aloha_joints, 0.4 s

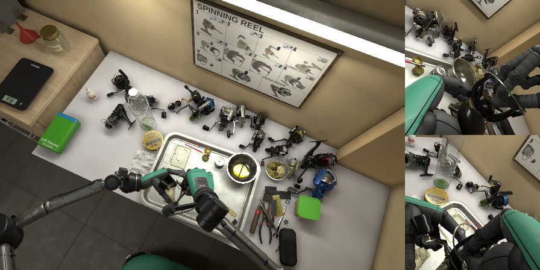R joints 103 38 -87 107 74 -60 53, 526 11 204, -9 20 -98, 91 42 1, 0, tips 15 44 123, 24 49 125, 6 47 124, -10 41 61, -22 40 55. L joints 63 59 -70 106 139 -23 21, 506 33 164, -26 -96 -14, -95 22 23, 84, tips 15 4 125, 23 -92 126, 5 -98 126, -10 -43 56, -22 -42 51. Torso joints 199. Base. Camera 399 -78 1039, 34 12 -93, 35 -94 0
[1.092, 1.024, -1.222, 1.848, 2.428, -0.408, 0.361, 0.88, 0.015, 0.004, 0.125, 0.023, -0.092, 0.126, 0.005, -0.098, 0.126, -0.010, -0.043, 0.056, -0.022, -0.042, 0.051, 1.800, 0.670, -1.516, 1.868, 1.284, -1.045, 0.924, 0.00, 0.015, 0.044, 0.123, 0.024, 0.049, 0.125, 0.006, 0.047, 0.124, -0.010, 0.041, 0.061, -0.022, 0.040, 0.055, 0.199, 0.000, 0.000, 0.000]

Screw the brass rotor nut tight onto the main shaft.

[1.091, 1.024, -1.222, 1.852, 2.426, -0.408, 0.356, 0.72, 0.014, -0.034, 0.125, 0.022, -0.070, 0.126, 0.006, -0.077, 0.125, -0.010, -0.044, 0.056, -0.021, -0.042, 0.051, 1.828, 0.625, -1.532, 1.871, 1.213, -1.163, 1.163, 0.00, 0.016, 0.048, 0.122, 0.023, 0.047, 0.124, 0.006, 0.048, 0.123, -0.010, 0.041, 0.061, -0.021, 0.040, 0.055, 0.199, 0.000, 0.000, 0.000]
